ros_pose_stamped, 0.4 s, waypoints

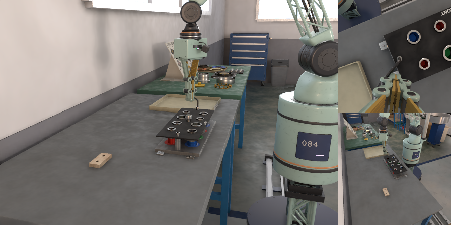R 187 -506 907, 1 0 -100, 87 -49 1, 0. Base. Camera 1432 -188 1218, -91 -30 -29, -31 95 -1
pose: {position: {x: 0.1870, y: -0.5058, z: 0.9066}, orientation: {x: 0.862, y: 0.506, z: 0.006, w: 0.002}}
gripper: {position: 0.0000}
base: {forward: 0.0000, left: 0.0000, turn_left: 0.000}

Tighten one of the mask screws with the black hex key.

pose: {position: {x: 0.1909, y: -0.4233, z: 0.9062}, orientation: {x: 0.862, y: 0.506, z: 0.001, w: -0.001}}
base: {forward: 0.0001, left: -0.0001, turn_left: 0.000}
